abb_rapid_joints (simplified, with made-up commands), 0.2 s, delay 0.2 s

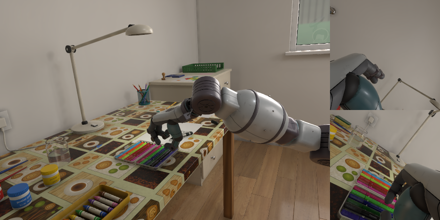R joints 46 49 -7 131 24 -82 40, 677 -348 47, 23 -6 -97, 96 -13 24, 6, tips 24 39 133, 26 77 135, 9 54 91. L joints 53 33 5 126 85 -46 49, 672 163 320, 10 -99 -6, -95 -7 -31, 119, tips 21 13 152, 30 -130 154, 6 -130 154. Torso joints 283. Camera 281 241 376, 52 -81 -27, -85 -52 -8
T_ROB_R: MoveAbsJ [46.2,48.9,-7.0,131.4,24.1,-82.5,39.8], v10, fine, tool0;
T_ROB_R: g_MoveTo 6.2;
T_ROB_R: Set_thumb [24.1,38.9,132.9];
T_ROB_R: Set_index [26.3,77.0,135.1];
T_ROB_R: Set_middle [8.6,54.1,91.2];
T_ROB_L: MoveAbsJ [52.9,32.7,5.1,126.2,84.7,-46.2,49.1], v10, fine, tool0;
T_ROB_L: g_MoveTo 119.0;
T_ROB_L: Set_thumb [21.3,13.5,151.9];
T_ROB_L: Set_index [29.9,-129.5,153.6];
T_ROB_L: Set_middle [5.8,-130.1,154.5];
Set_torso [282.7];

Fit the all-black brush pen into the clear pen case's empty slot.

T_ROB_R: MoveAbsJ [35.0,47.5,-2.4,136.1,7.8,-68.2,42.2], v300, fine, tool0;
T_ROB_R: g_MoveTo 6.5;
T_ROB_R: Set_thumb [24.2,39.1,133.0];
T_ROB_R: Set_index [26.2,76.9,135.0];
T_ROB_R: Set_middle [8.6,54.1,93.2];
T_ROB_L: MoveAbsJ [52.9,32.7,5.1,126.2,84.6,-46.2,49.1], v10, fine, tool0;
